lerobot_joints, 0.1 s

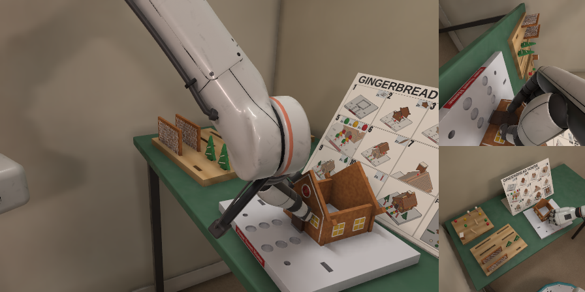R joints 68 42 99 49 72 149, 479 -478 854, 60 -34 -72, 49 87 0, 13, tips 21 43 176, 22 91 178, 10 64 89, -14 60 80, -31 59 72. Torso joints 523. Base. Camera -33 -681 1181, 74 55 -37, 61 -80 3
{"j1.pos": 67.5, "j2.pos": 41.8, "j3.pos": 98.8, "j4.pos": 48.7, "j5.pos": 71.6, "j6.pos": 148.8, "grip.pos": 10, "thumb_x.pos": 21.4, "thumb_y.pos": 42.8, "thumb_z.pos": 176.3, "index_x.pos": 21.6, "index_y.pos": 90.5, "index_z.pos": 178.0, "middle_x.pos": 9.6, "middle_y.pos": 64.0, "middle_z.pos": 89.3, "ring_x.pos": -14.4, "ring_y.pos": 60.3, "ring_z.pos": 79.6, "little_x.pos": -31.3, "little_y.pos": 59.4, "little_z.pos": 72.0, "t1.pos": 523.4, "forward.pos": 0.0, "left.pos": 0.0, "turn_left.pos": 0.0}

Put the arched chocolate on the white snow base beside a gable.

{"j1.pos": 67.5, "j2.pos": 42.3, "j3.pos": 98.8, "j4.pos": 49.2, "j5.pos": 71.2, "j6.pos": 148.3, "grip.pos": 0, "thumb_x.pos": 22.5, "thumb_y.pos": 55.2, "thumb_z.pos": 173.3, "index_x.pos": 23.2, "index_y.pos": 78.3, "index_z.pos": 174.9, "middle_x.pos": 9.5, "middle_y.pos": 64.2, "middle_z.pos": 89.5, "ring_x.pos": -14.7, "ring_y.pos": 60.7, "ring_z.pos": 79.4, "little_x.pos": -30.6, "little_y.pos": 59.4, "little_z.pos": 71.8, "t1.pos": 523.5, "forward.pos": 0.0, "left.pos": 0.0, "turn_left.pos": 0.0}
